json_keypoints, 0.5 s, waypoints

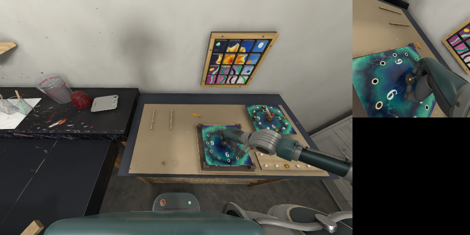R 385 -260 853, -1 2 -100, 87 49 0, 22, tips 17 21 106, 17 73 108, 6 43 74, -10 40 66, -21 39 60. Base. Head 0 54. Camera 125 -5 1441, 59 0 -81, 0 -100 0
{"arm": {"points": [385.6, -262.7, 972.9, 366.3, -270.2, 852.8, 402.9, -249.8, 853.0], "thumb": [16.6, 21.0, 106.5], "index": [16.6, 72.6, 107.5], "middle": [6.4, 43.2, 74.3], "ring": [-9.7, 40.1, 66.5], "little": [-21.3, 38.8, 60.2]}, "base": [0.0, 0.0, 0.000], "head": [0.002, 0.942]}

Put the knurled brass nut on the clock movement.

{"arm": {"points": [385.6, -262.7, 987.1, 366.2, -270.3, 867.0, 403.1, -249.6, 867.2], "thumb": [16.7, 21.0, 106.5], "index": [16.2, 73.3, 107.7], "little": [-21.2, 38.9, 60.2]}, "head": [0.001, 0.941]}
